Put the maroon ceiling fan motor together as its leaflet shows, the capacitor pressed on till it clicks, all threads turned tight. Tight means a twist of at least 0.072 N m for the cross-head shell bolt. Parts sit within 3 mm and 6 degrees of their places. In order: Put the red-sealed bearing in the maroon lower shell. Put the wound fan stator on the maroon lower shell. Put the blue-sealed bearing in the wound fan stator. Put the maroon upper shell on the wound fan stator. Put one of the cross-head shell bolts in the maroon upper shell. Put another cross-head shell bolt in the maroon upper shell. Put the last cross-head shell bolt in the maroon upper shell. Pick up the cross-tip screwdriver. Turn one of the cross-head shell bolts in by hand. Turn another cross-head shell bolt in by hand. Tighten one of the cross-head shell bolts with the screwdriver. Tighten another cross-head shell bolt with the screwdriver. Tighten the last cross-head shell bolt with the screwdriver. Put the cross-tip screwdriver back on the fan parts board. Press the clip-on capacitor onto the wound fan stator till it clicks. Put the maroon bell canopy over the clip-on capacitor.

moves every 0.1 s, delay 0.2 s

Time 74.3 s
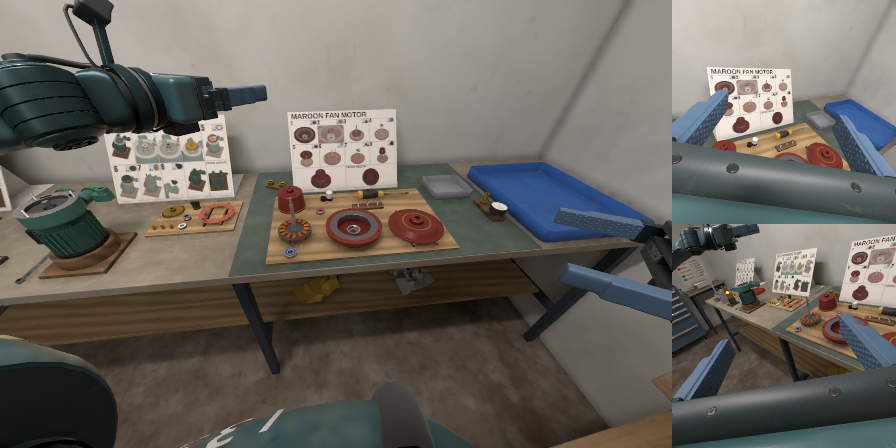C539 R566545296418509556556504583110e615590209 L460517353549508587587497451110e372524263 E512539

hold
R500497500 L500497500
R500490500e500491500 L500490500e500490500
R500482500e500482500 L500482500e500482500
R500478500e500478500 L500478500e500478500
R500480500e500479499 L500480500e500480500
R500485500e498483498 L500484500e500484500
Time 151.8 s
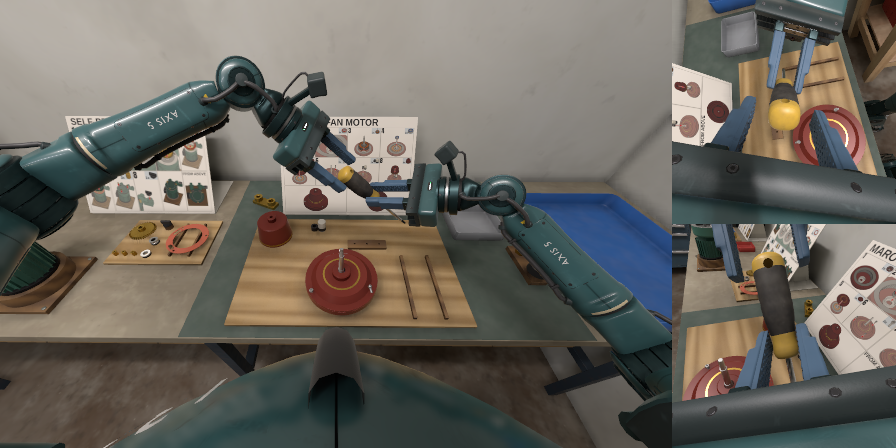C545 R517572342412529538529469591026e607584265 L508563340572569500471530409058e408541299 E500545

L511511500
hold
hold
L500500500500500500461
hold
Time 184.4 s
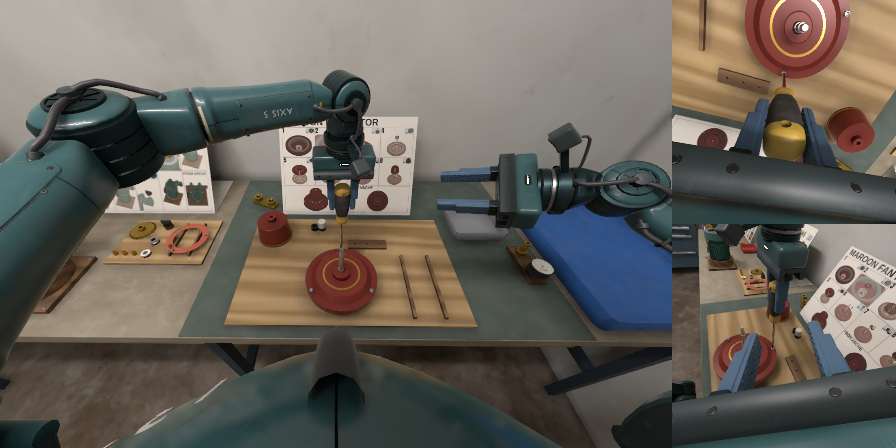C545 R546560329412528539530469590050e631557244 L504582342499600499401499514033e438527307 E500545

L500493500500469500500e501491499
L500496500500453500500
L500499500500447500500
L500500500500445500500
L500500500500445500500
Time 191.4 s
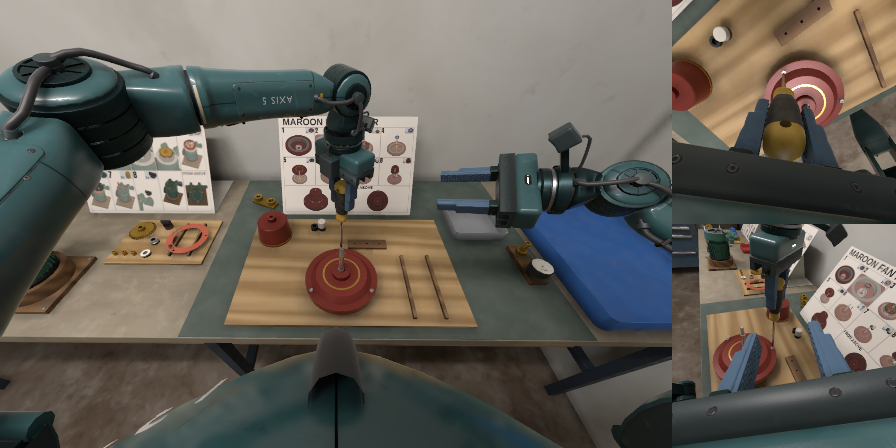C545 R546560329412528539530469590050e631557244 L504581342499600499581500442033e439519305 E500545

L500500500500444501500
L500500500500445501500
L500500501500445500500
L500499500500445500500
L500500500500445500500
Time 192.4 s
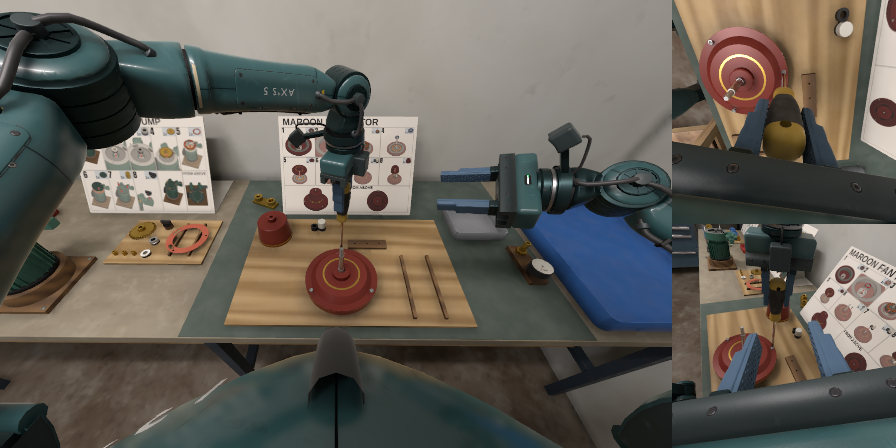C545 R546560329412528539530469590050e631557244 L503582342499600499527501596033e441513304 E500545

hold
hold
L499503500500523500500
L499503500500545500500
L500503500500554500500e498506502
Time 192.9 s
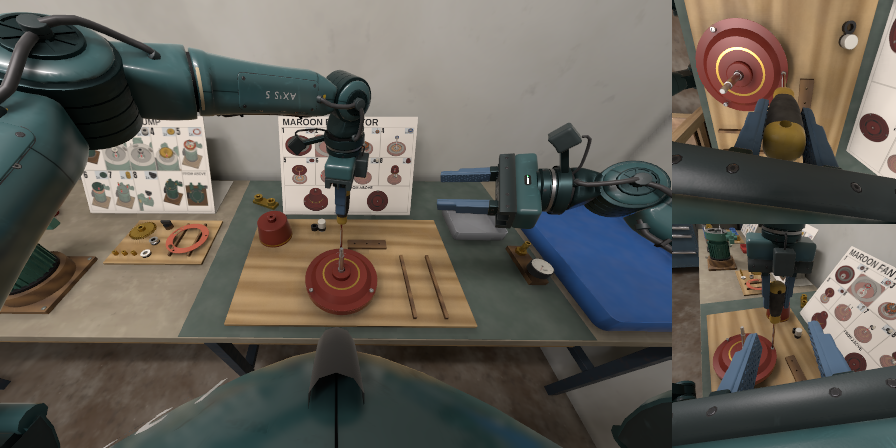C545 R546560329412528539530469590050e631557244 L504583342499600499524501597033e441513304 E500545

L500503500500555500500
L500503500500555500500
L500504500500555500500
L500504500500555500500
L500503500500555500500
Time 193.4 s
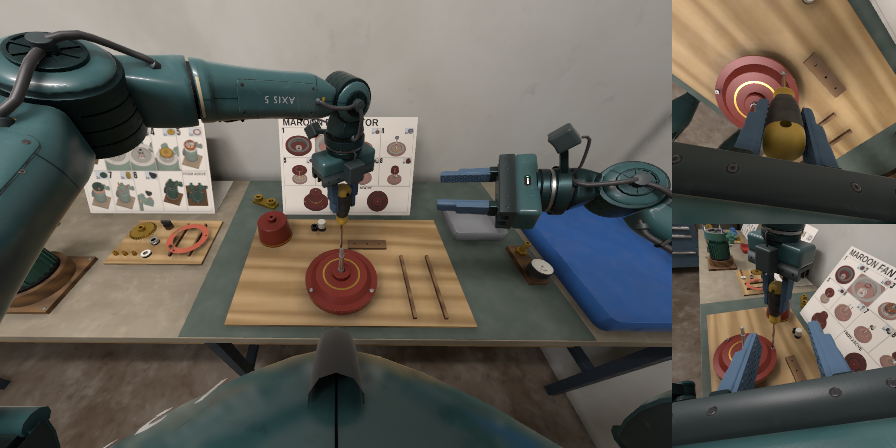C545 R546560329412528539530469590050e631557244 L504583342499600499594501534033e440517305 E500545

L499504500500555500500
L499504500500555500500
L499504500499555500500
L499504500499555500500
L499504500500555500500
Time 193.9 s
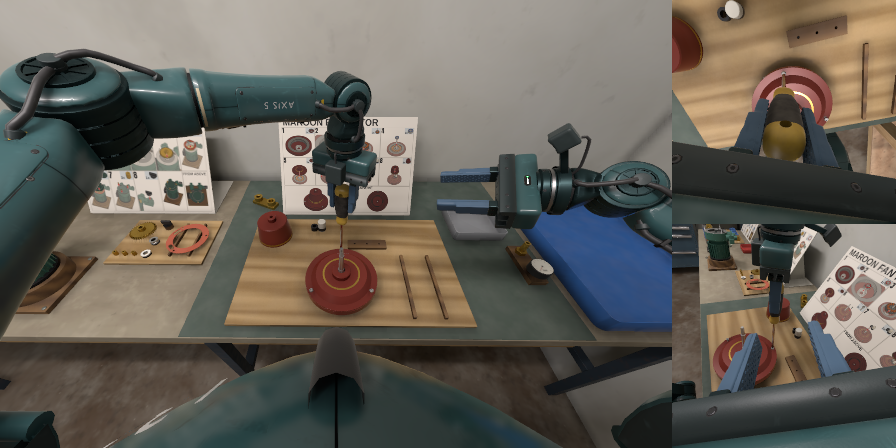C545 R546560329412528539530469590050e631557244 L504583342499600499579500438033e439521306 E500545

L499504500500555500500e499504501
L499504500499555500500e499502500
L499504500499555500500e499506501
L499504500500555500500e500507502
L499504500500555500500
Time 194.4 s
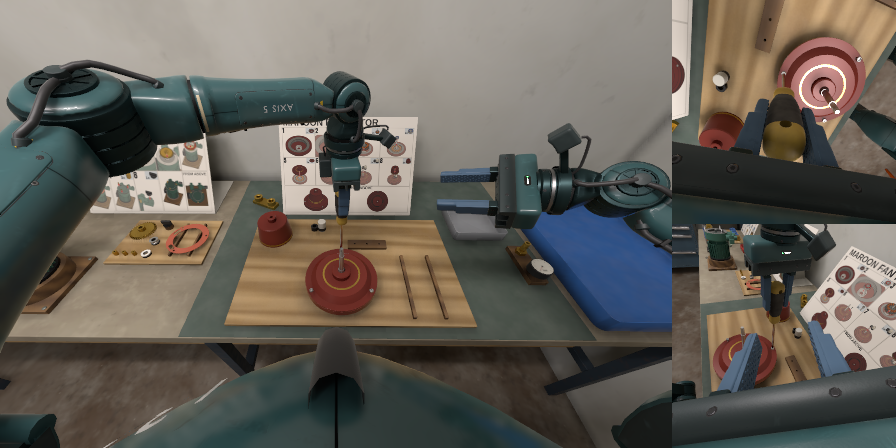C545 R546560329412528539530469590050e631557244 L504583342499600499489499401033e438523306 E500545

L499504500500555500500
L500504500499555500500
L500504501499555500500
L500504500500555500500
L499504500500555500500
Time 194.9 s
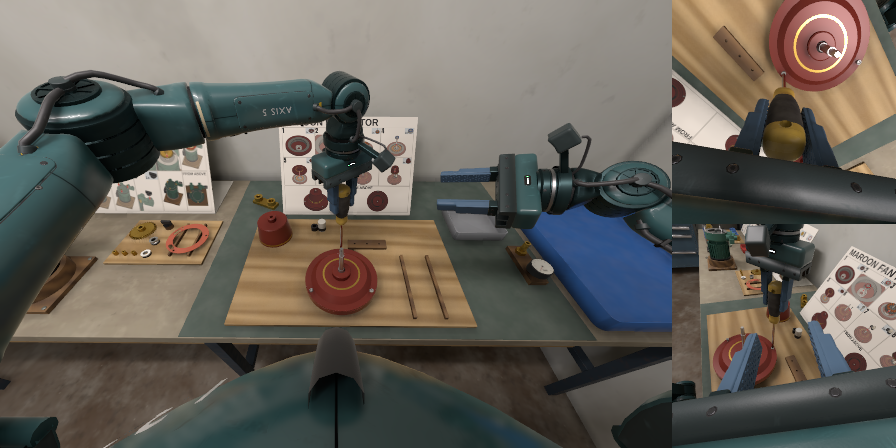C545 R546560329412528539530469590050e631557244 L504583342499600499410499456033e438525306 E500545

L499503500500550500500
L500498501499525500500
L500494500499495501500
L500493500500469501500
L500497499501453500500
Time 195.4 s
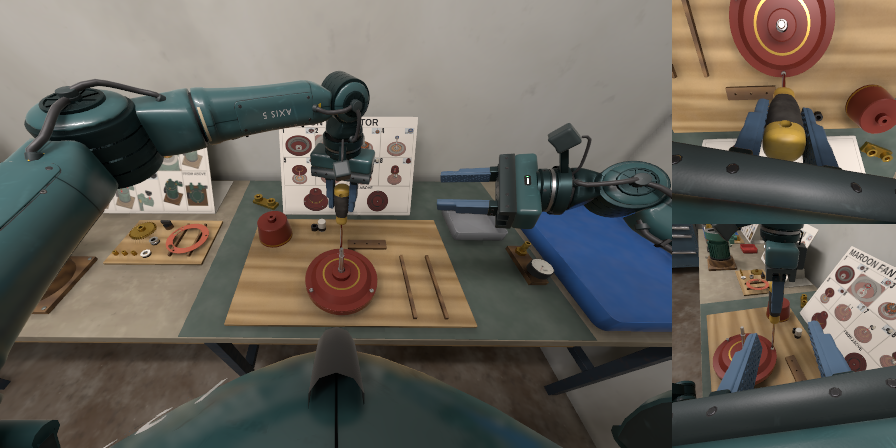C545 R546560329412528539530469590050e631557244 L503582342499600498403500524033e438526306 E500545

L500499500501447500500e500493499
L500500500500445500500
L501499500500445500500
L500500500500445500500
L500500500501445500500
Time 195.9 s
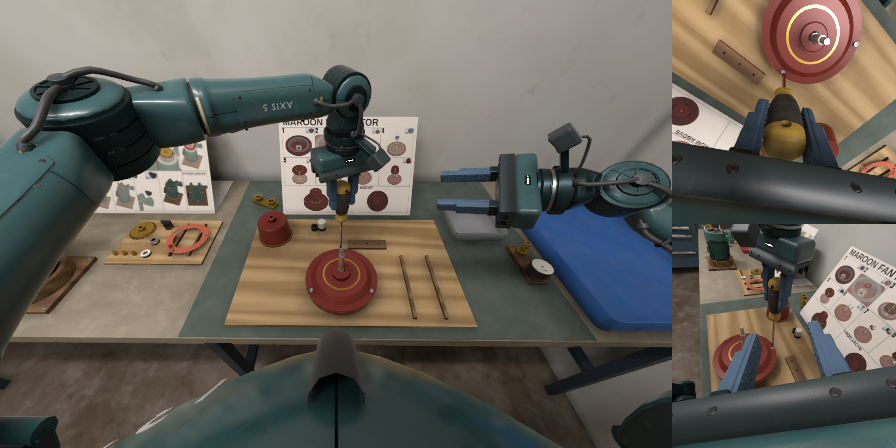C545 R546560329412528539530469590050e631557244 L503581342499600499421498439033e438523306 E500545

L500500500501445500500
L500499500500445500500
L501499500500445500500e501492498
L501500500500445500500
L500500500501445500500
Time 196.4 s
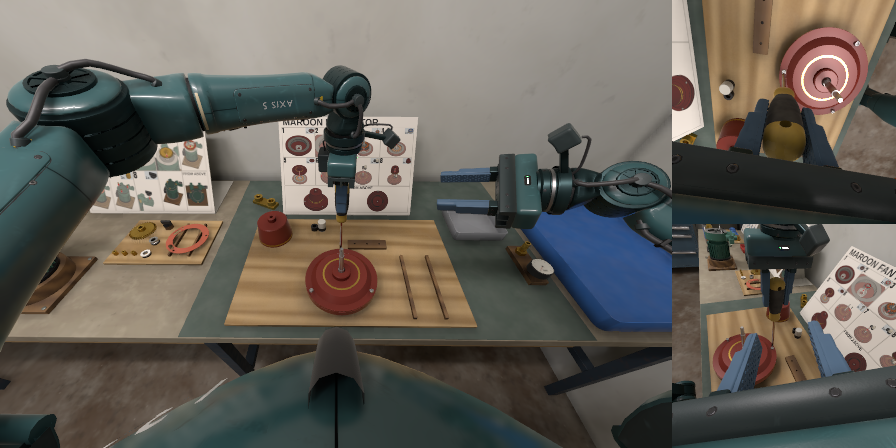C545 R546560329412528539530469590050e631557244 L504581342499600499512499401033e439521306 E500545

L500500500501445500500
L500500500500445500500
L500499500500445500500
L500499501500445500500
L500500501500445500500
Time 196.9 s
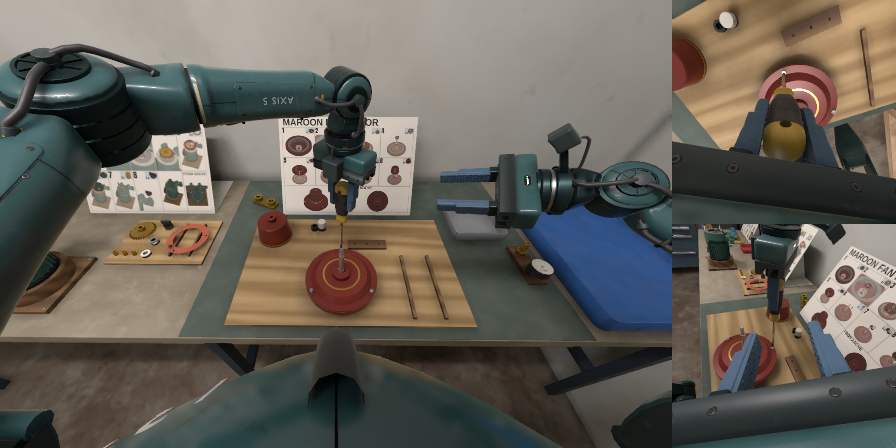C545 R546560329412528539530469590050e631557244 L504581342499600499592500460033e439518305 E500545

L500500500500445500500e503490497
L499500500500445500500
L500499500500445500500
L500500500500445500500
L500501500500447500500
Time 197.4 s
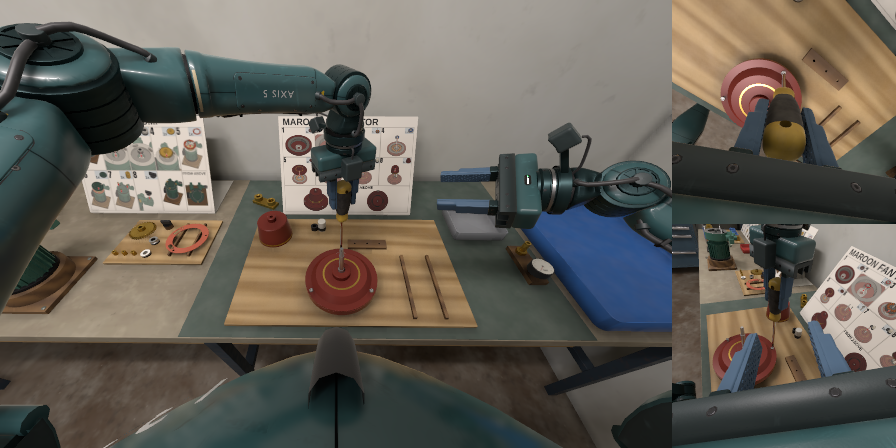C545 R546560329412528539530469590050e631557244 L504581342499600499581501558033e440513304 E500545

L499505500500460500500
L500508500500475500500
L500507500500488500500
L500504500500496500500
hold
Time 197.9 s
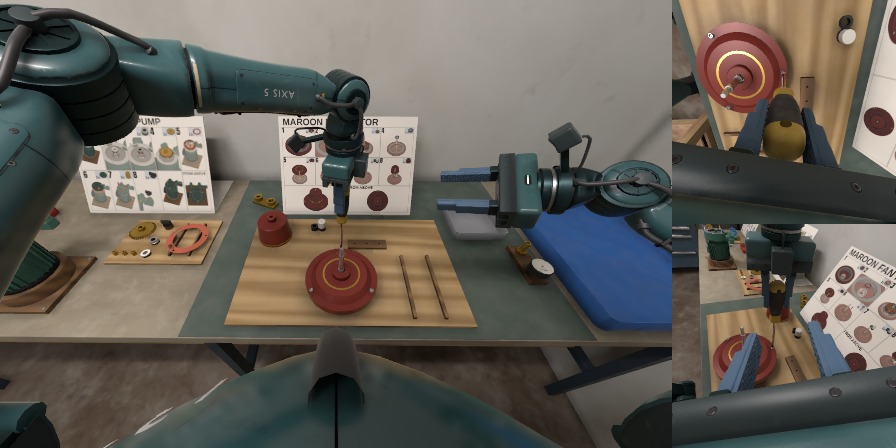C545 R546560329412528539530469590050e631557244 L504583342499600499522501598033e442512303 E500545

hold
L500504501500523500500
L500504501500546500500
L500504500500554500500
L500504500500554500500
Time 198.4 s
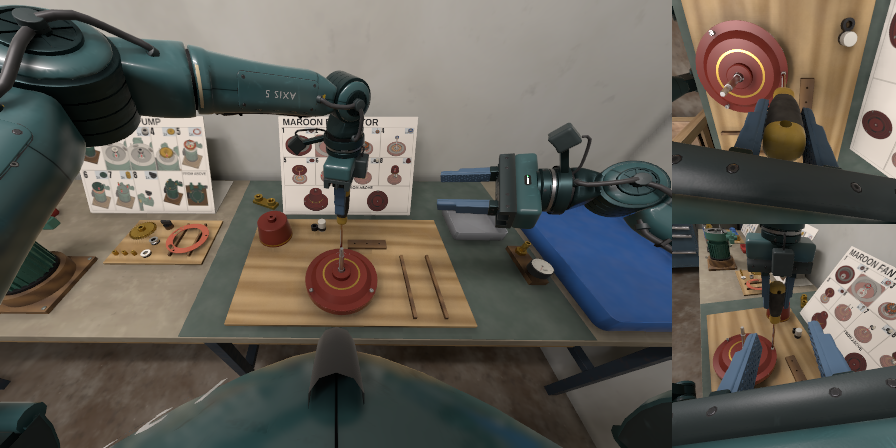C545 R546560329412528539530469590050e631557244 L504583343499600499541501591033e441513304 E500545

L500504500500555500500
L500504500499555500500
L500504500500555500500
L499504500500555500500
L499504500499555500500
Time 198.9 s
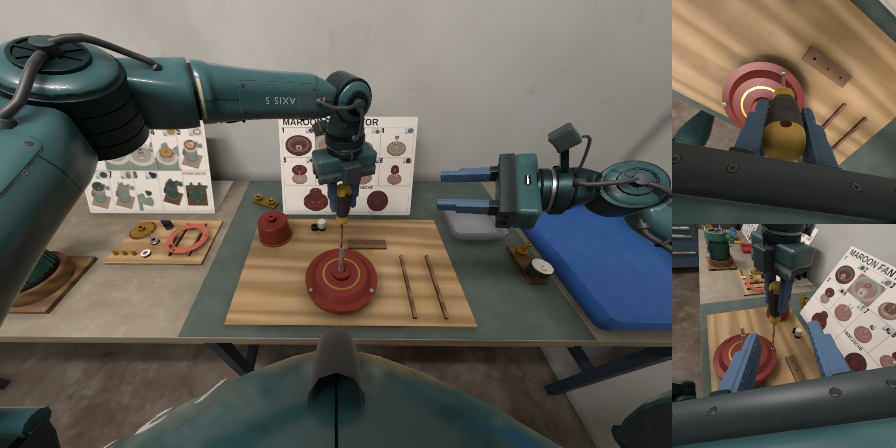C545 R546560329412528539530469590050e631557244 L504583342499600499599501514033e440518305 E500545

L499504500499555500500e498505501
L499504500500555500500
L499504500500555500500
L499504500500555500500
L499504500499555500500
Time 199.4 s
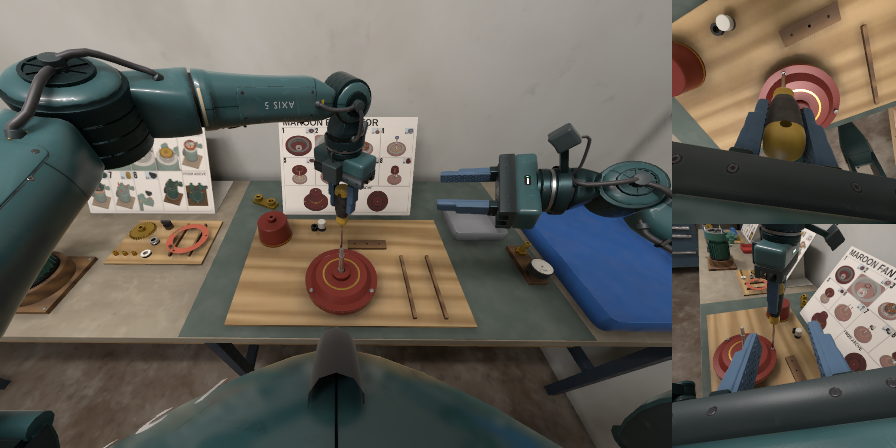C545 R546560329412528539530469590050e631557244 L504583342499600499565500424033e439520306 E500545

L499504500499555500500
L499504500500555500500
L499504500500555500500
L499504500499555500500
L499504500499555500500
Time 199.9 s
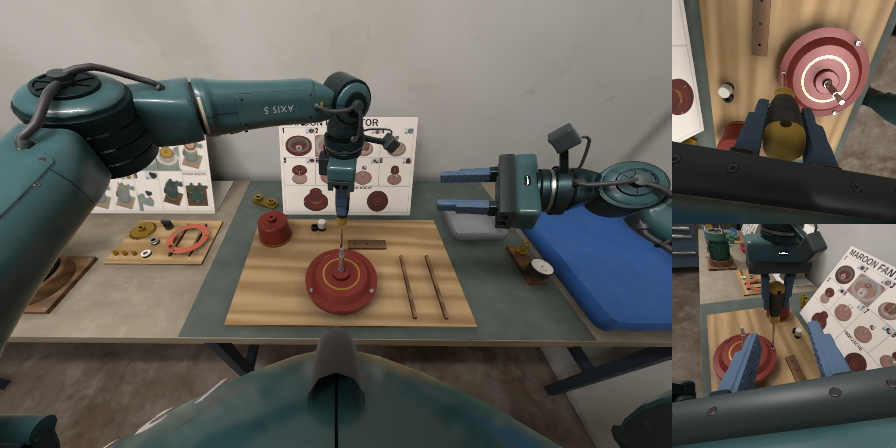C545 R546560329412528539530469590050e631557244 L504583342499600499470499405033e438524306 E500545

L499504500500555500500
L499504500500555500500e499502500
L499504501499555500500
L499504501499555500500
L500503500500550500500
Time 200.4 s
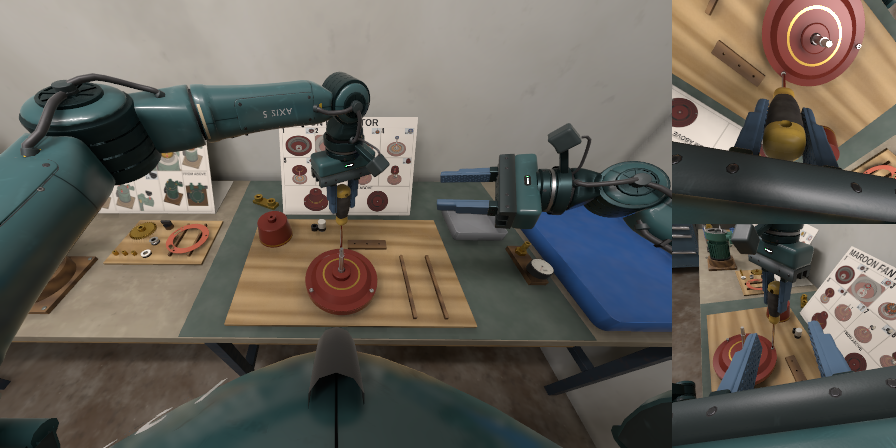C545 R546560329412528539530469590050e631557244 L503583342500600499403499475033e438525306 E500545

L500498500500525500500
L500494500500495500500
L500493500500469500500
L500496500500453501500
L500499500500447500500
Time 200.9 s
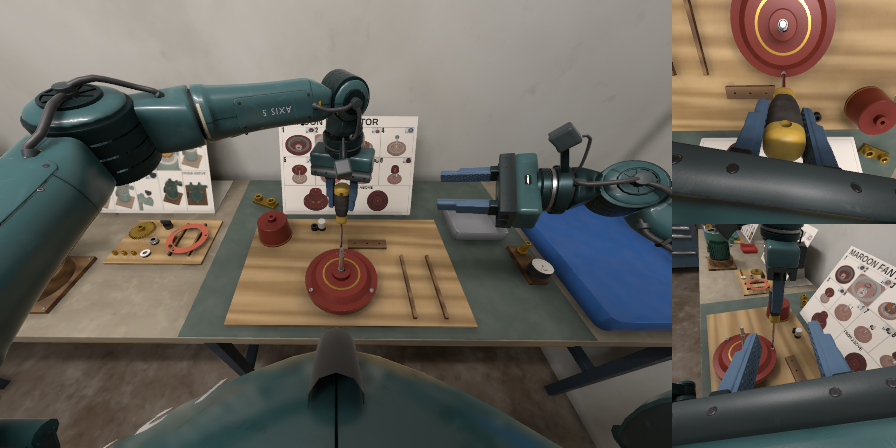C545 R546560329412528539530469590050e631557244 L503581342500600499401500514033e438525306 E500545

L500500499500445500500
L500500499500445500500
L501500500500445500500e502493499
L501500500500445500500
L500500500500445500500
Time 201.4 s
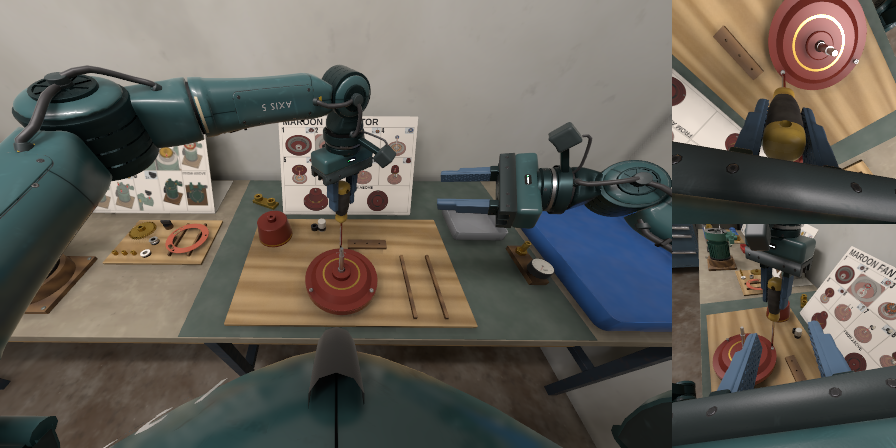C545 R546560329412528539530469590050e631557244 L503581342499600499435498424033e438522306 E500545

L500500500501445500500
L500500501501445500500
L501499500500445500500
L501499500500445500500
L500500500500445500500
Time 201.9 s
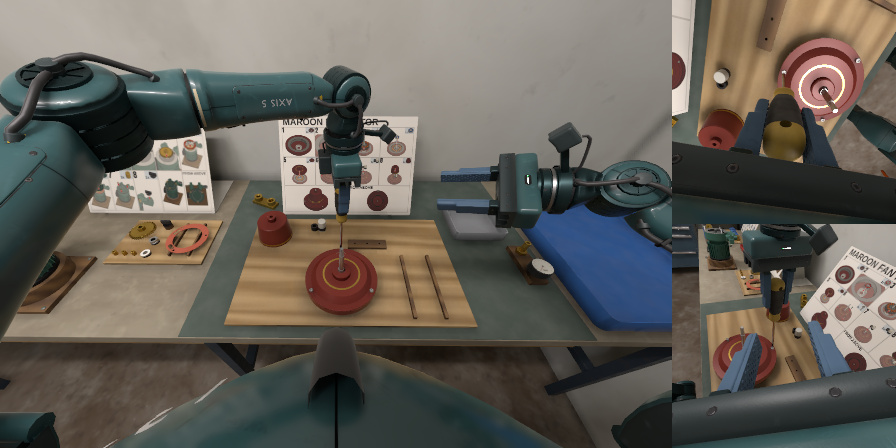C545 R546560329412528539530469590050e631557244 L504581342499600499532499405033e439520305 E500545

L500500501500445500500e504492499
L500500501500445500500
L500499501500445500500
L499500500500445500500
L500499500500445500500
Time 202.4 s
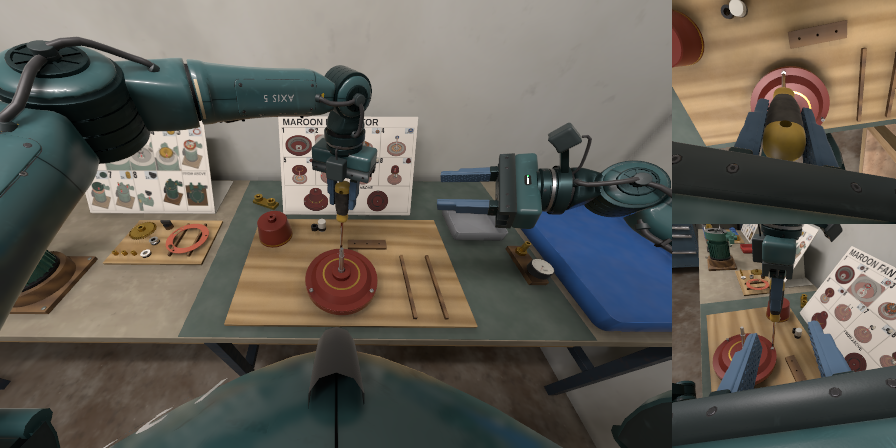C545 R546560329412528539530469590050e631557244 L504581342499600499598500479033e440517305 E500545

L500500500500445500500
L500500500500445501500
L499500500500445501500
L500500500500447500500e504490497
L499505500500460500500
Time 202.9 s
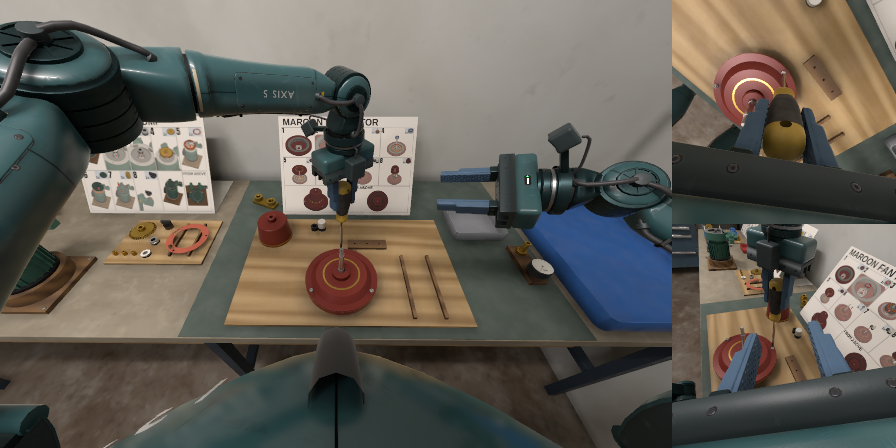C545 R546560329412528539530469590050e631557244 L504581342499600499568502574033e441513304 E500545

L499509500500475500500
L500507500500488500500
L500503500500496500500
hold
hold
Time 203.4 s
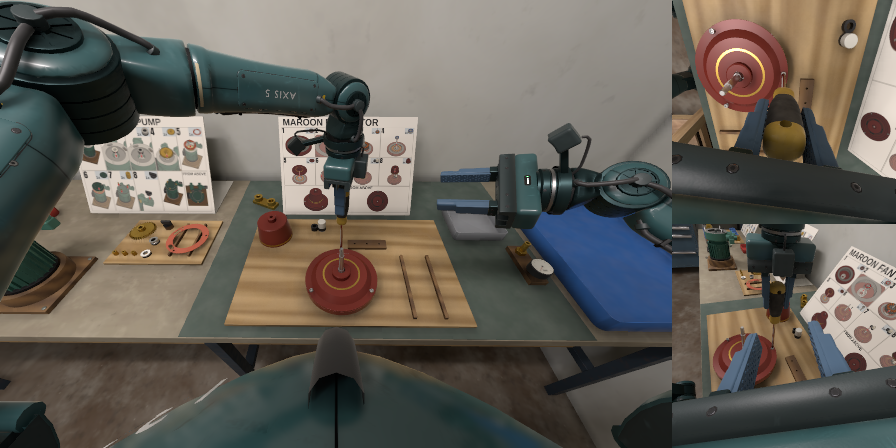C545 R546560329412528539530469590050e631557244 L504583343499600499520501598033e442511303 E500545

L500504500500523500500
L500504501500546500500
L500504501500554500500
L500504500500554500500
L500504500500555500500
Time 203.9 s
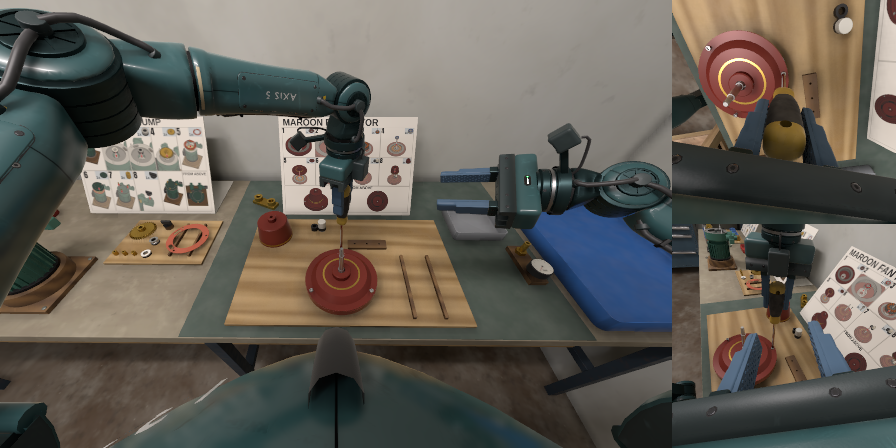C545 R546560329412528539530469590050e631557244 L504583343499600499558501581033e441514304 E500545

L500504500500556500500
L500504500500555500500
L500504500500555500500
L500504500500555500500
L499504500499555500500
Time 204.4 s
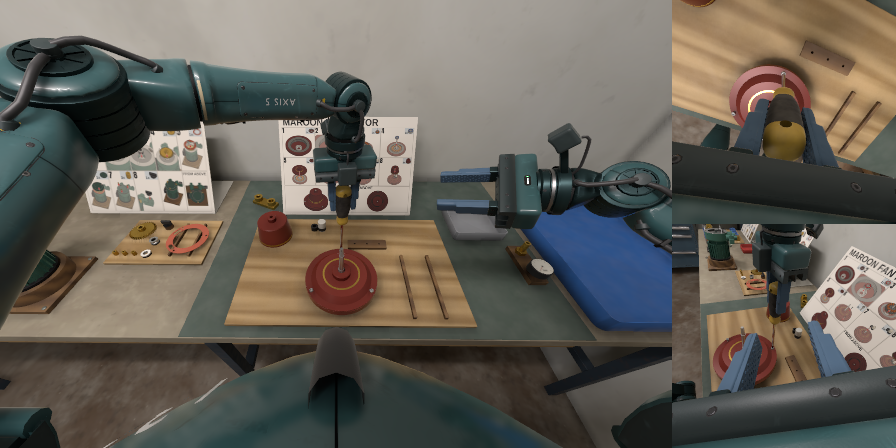C545 R546560329412528539530469590050e631557244 L504583342499600499600501494033e440518305 E500545

L499504500499555500500e499505501
L499504500500555500500
L499504499500555500500
L499504500500555500500
L499504500499555500500
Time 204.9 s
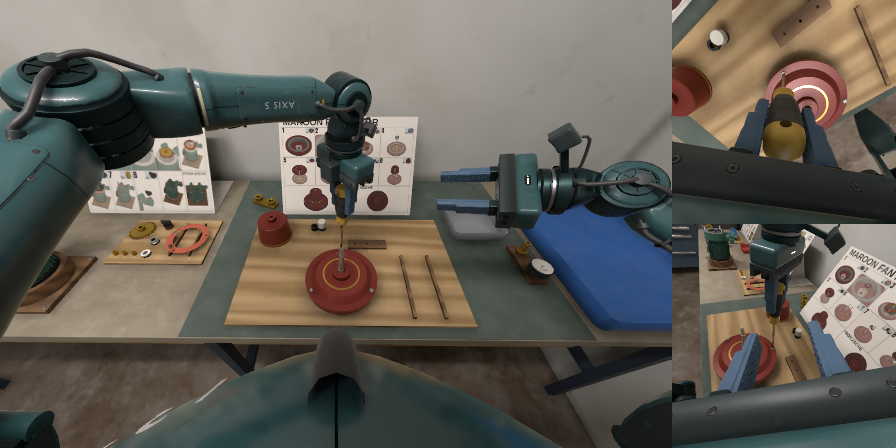C545 R546560329412528539530469590050e631557244 L504583342499600499548500412033e439520306 E500545

L499504500499555500500
L499504500499555500500
L499504500500555500500
L499504500500555500500
L499504500500555500500
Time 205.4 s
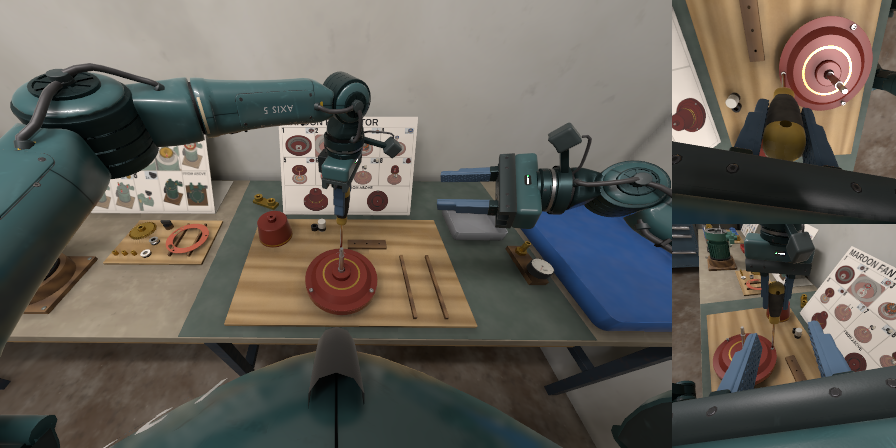C545 R546560329412528539530469590050e631557244 L504583342499600499451499413033e438524306 E500545

L499504501499555500500e499503500
L499504501499555500500
L500504500500555501500
L500503500500550500500
L499498500500525500500
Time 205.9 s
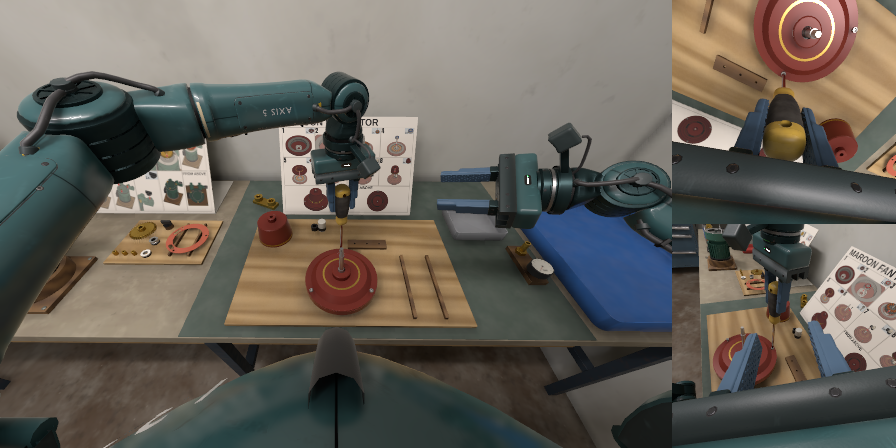C545 R546560329412528539530469590050e631557244 L503583342500600499400500495033e438525306 E500545

L499494500500495500500
L500493500500470501500
L501496500500453500500
L501500500500446500500
L500500500500445500500
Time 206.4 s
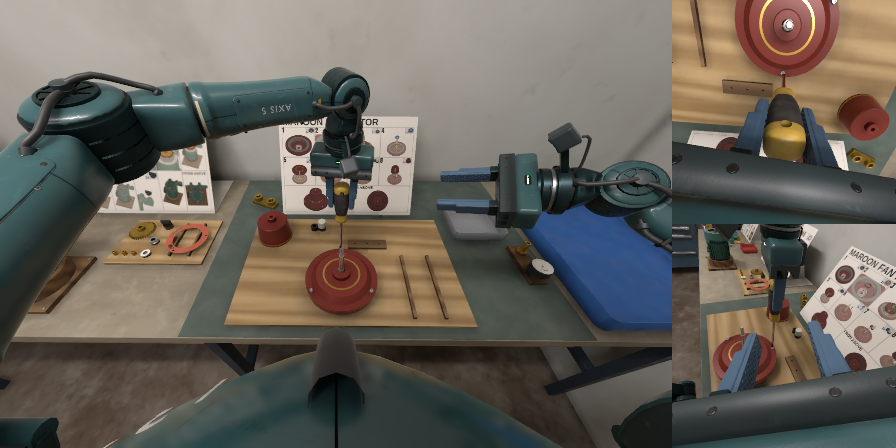C545 R546560329412528539530469590050e631557244 L503581342499600499400499496033e438524306 E500545

L500500499500445500500e501493499
L501500499500445500500
L501499500501445500500
L501499500501445500500
L500500500500445500500
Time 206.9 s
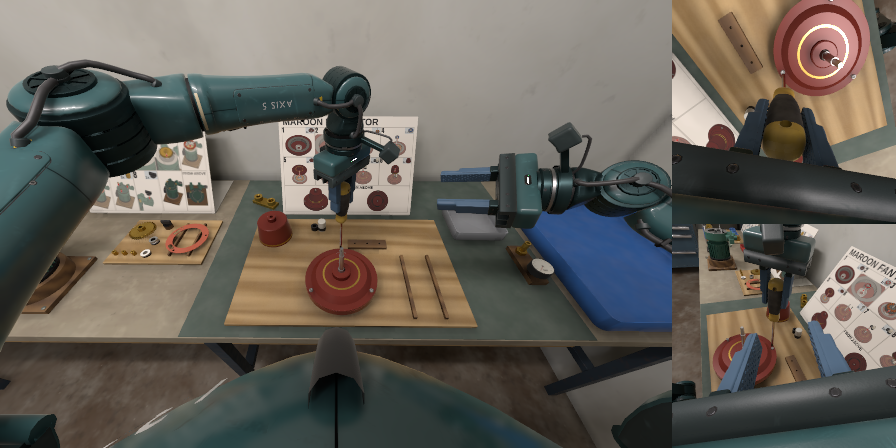C545 R546560329412528539530469590050e631557244 L504581342499600499452498412033e438521306 E500545

L500500501500445500500
L500500501500445500500
L500500500500445500500
L500500500500445500500
L500499500500445500500e504491499
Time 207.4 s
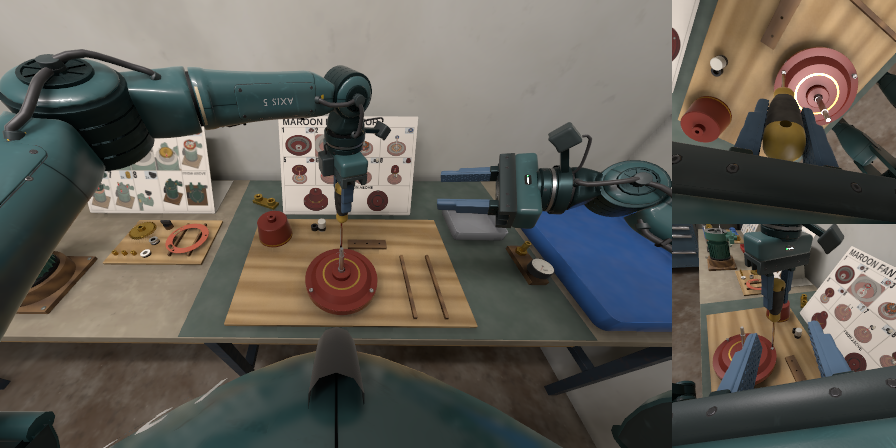C545 R546560329412528539530469590050e631557244 L504581342499600499551499414033e439519305 E500545

L500499501500445500500
L500499501501445500500
L500500501500445501500
L500500500500445500500
L500500500500445500500
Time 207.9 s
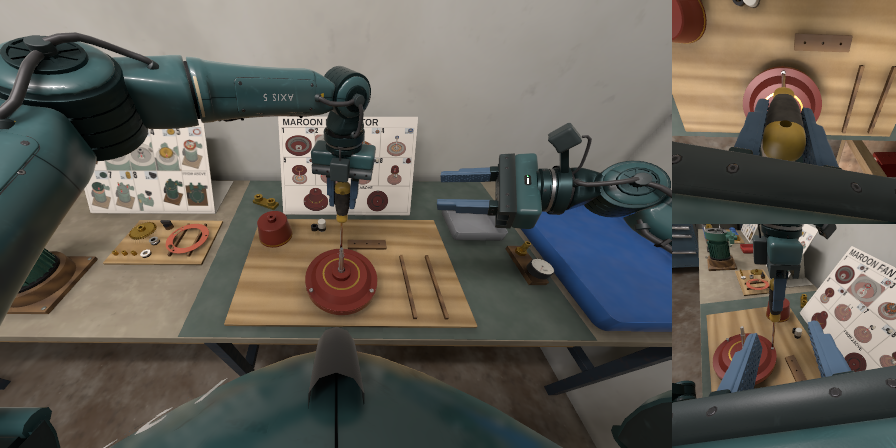C545 R546560329412528539530469590050e631557244 L504581342499600499600501500033e440515304 E500545

L499499500500445500500
L499499500500445500500
L499501500500447500500e504490497
L500505500500460500500
L500509500500475500500
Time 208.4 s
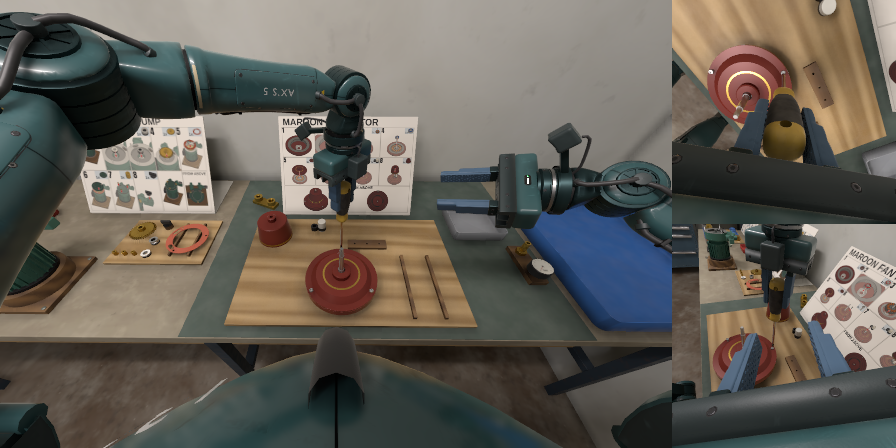C545 R546560329412528539530469590050e631557244 L503581342499600499551501586033e441511303 E500545

L500507500500488500500
hold
hold
L500504500500523500500
L500504500500547500500
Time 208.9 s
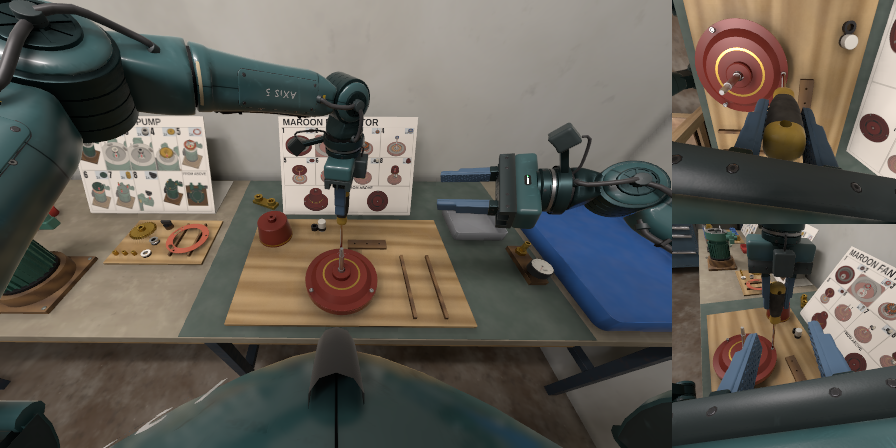C545 R546560329412528539530469590050e631557244 L504583343499600499520501598033e442511303 E500545

L500504501500556500500
L500504501500556500500
L500504500500556500500
L500504500500556500500
L500504500500557500500
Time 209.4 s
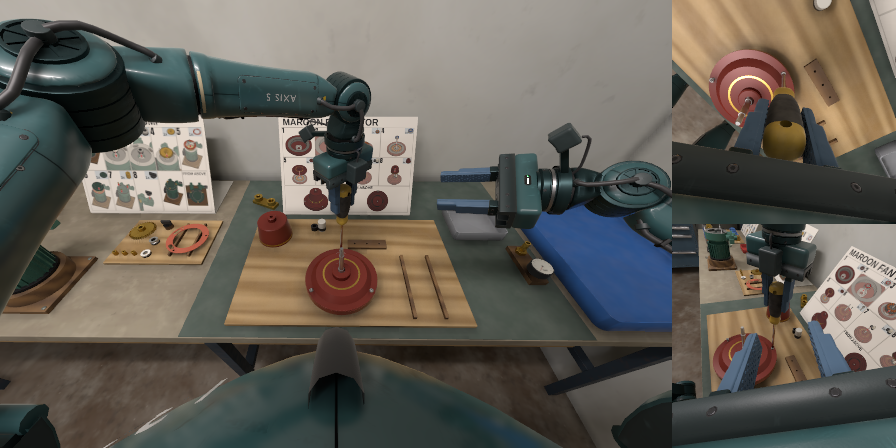C545 R546560329412528539530469590050e631557244 L504583343499600499587501550033e441515304 E500545

L500504500500557500500
L500505500500557500500
L499505500499556500500e498506501
L499505500499556500500
L499505500500557500500
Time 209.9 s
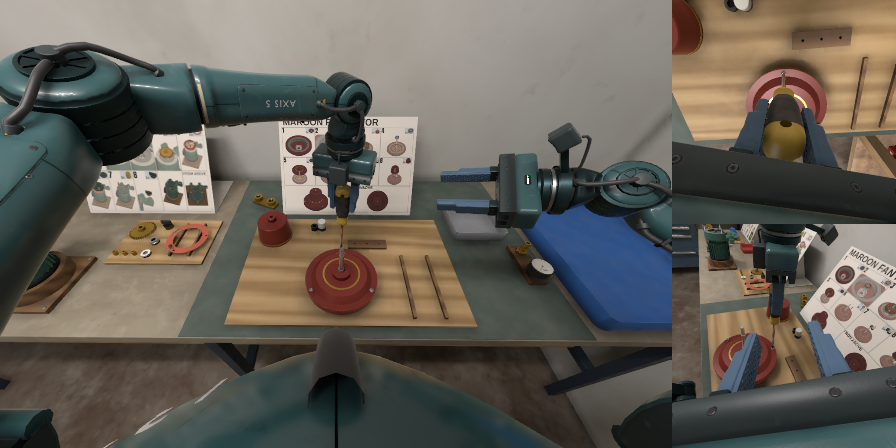C545 R546560329412528539530469590050e631557244 L504583342499600499587501450033e440519305 E500545

L499505499500557500500
L499505500499556500500
L499505500499556500500
L499505500499557500500
L499505500499557500500
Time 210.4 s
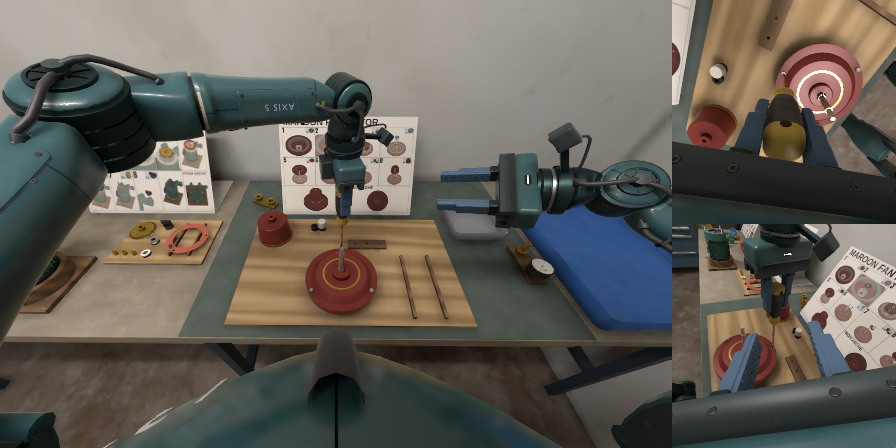C545 R546560329412528539530469590050e631557244 L504583342499600499502499400033e439522306 E500545

L498505500499556500500
L498506500500557500500e498504501
L499506500500553500500
L499506500499533500500
L499506501499513500500
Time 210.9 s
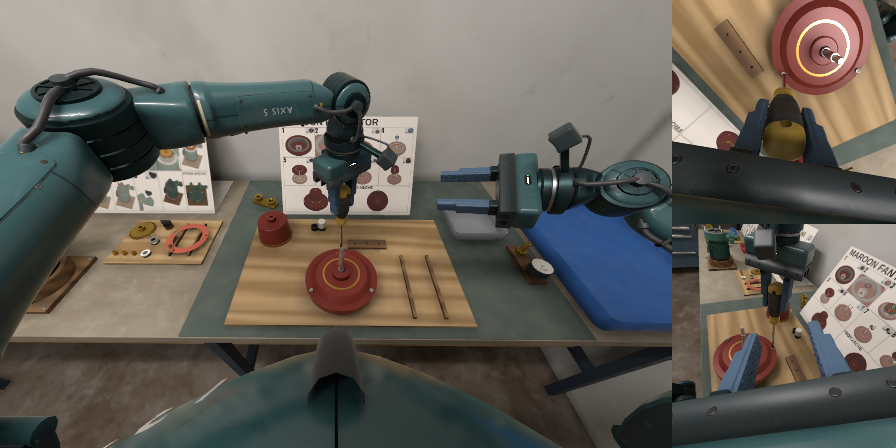C545 R546560329412528539530469590050e631557244 L504583342499600499415499447033e438524306 E500545

hold
hold
L500506500500515501500
L499506500500527500500
L499506500500520500500
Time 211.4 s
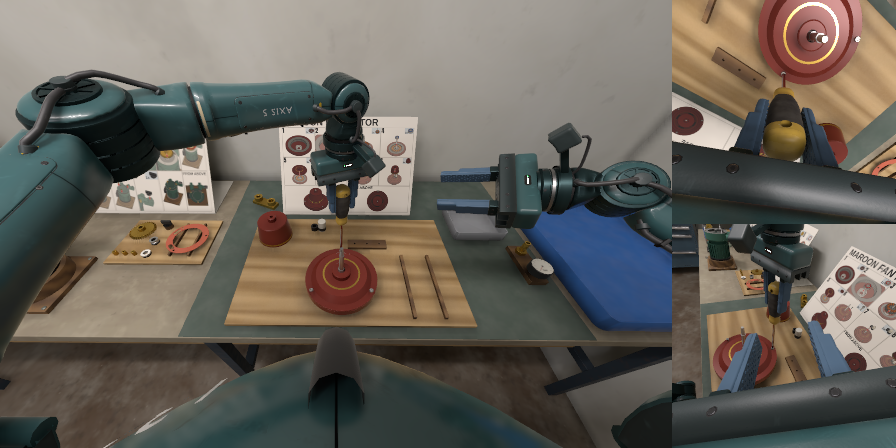C545 R546560329412528539530469590050e631557244 L503583342500600499406499467033e438524306 E500545

hold
L500506500500503501500
hold
L499505500
L499500500
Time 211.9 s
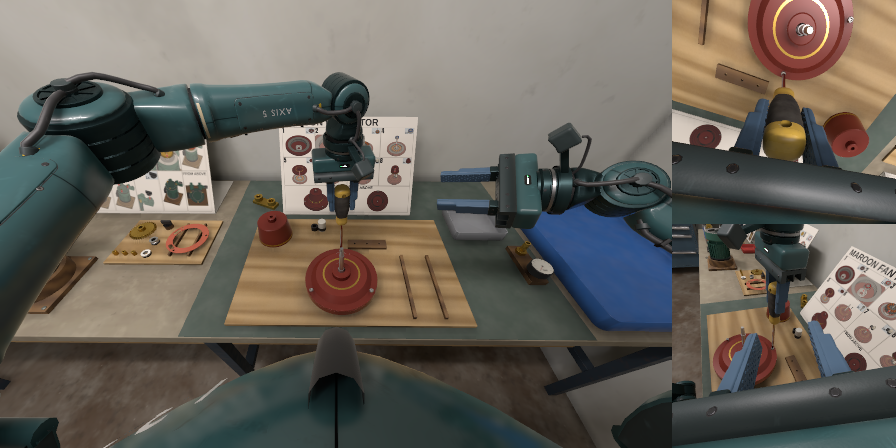C545 R546560329412528539530469590050e631557244 L504583342499600499401499488033e438525306 E500545

L499494500499498500500
L499487500499479500500
L500482499500458500500
L500485497500448501500
L499487496500446501500
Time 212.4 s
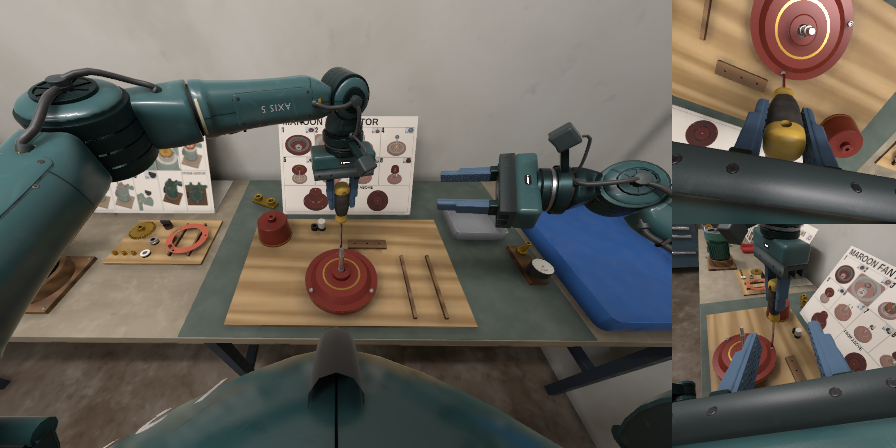C545 R546560329412528539530469590050e631557244 L503579342499600498406499467033e438522306 E500545

L496490491500446500500e492486496
L492493486501446500500
L489496482500445500500
L489499481500445500500
L489500481500446500500
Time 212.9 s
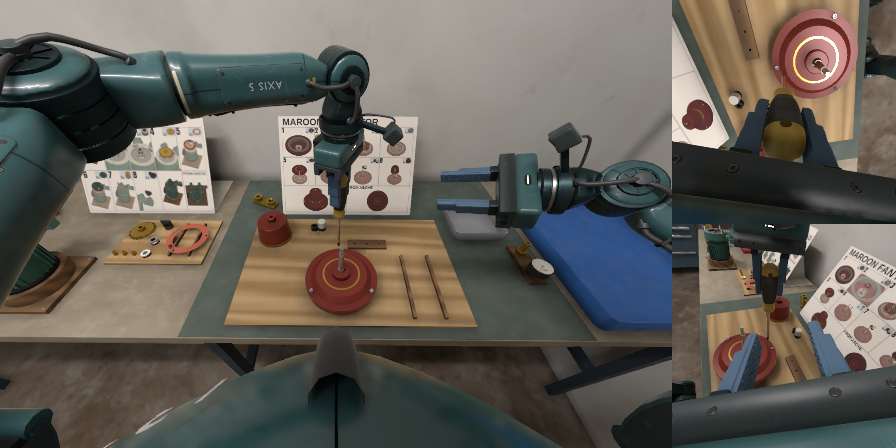C545 R546560329412528539530469590050e631557244 L501574337499600499478499402033e433516304 E500545

L489500481500446500500
L489499481500446500500e486485492
L488500480499445500500e487484491
L488500481499445500500
L489500481500446500500
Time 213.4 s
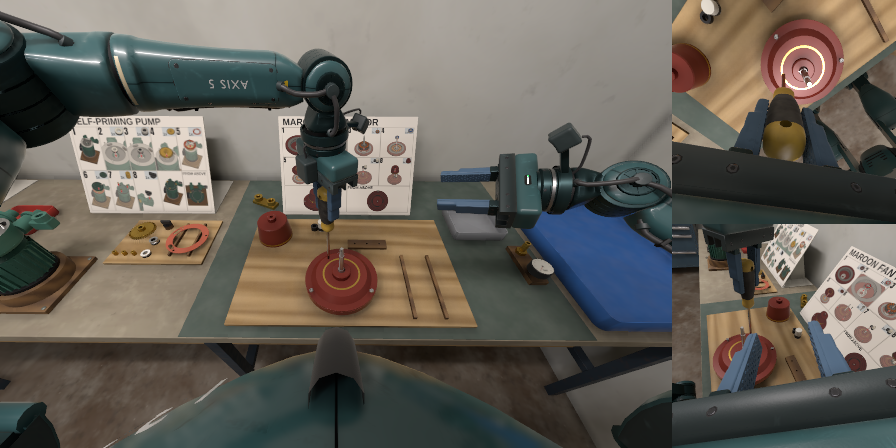C545 R546560329412528539530469590050e631557244 L495574327499600499572500430033e424509300 E500545

L489499481500446501500
L488500481500445501500
L490503483500445500500e492484489
L491506487500446500500e496485490
L495509493499446500500e501488494
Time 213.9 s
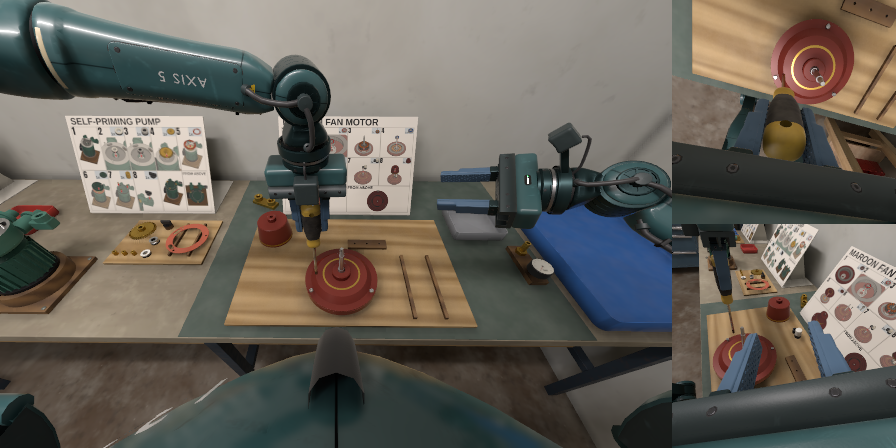C545 R546560329412528539530469590050e631557244 L488574316499600499597501526033e418501294 E500545

L498511497499449500500
L499507499500468500500
hold
hold
L500500501500500501500
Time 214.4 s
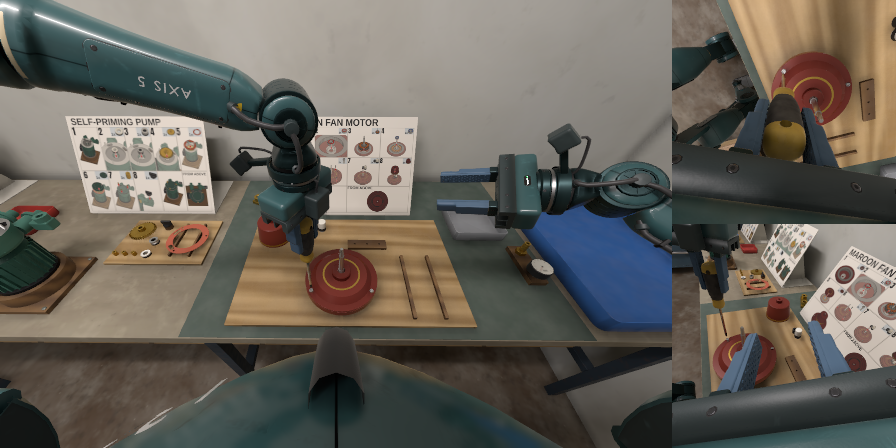C545 R546560329412528539530469590050e631557244 L486578313500600499550501587033e419497292 E500545

hold
L500500500
hold
L500503500
L500507500
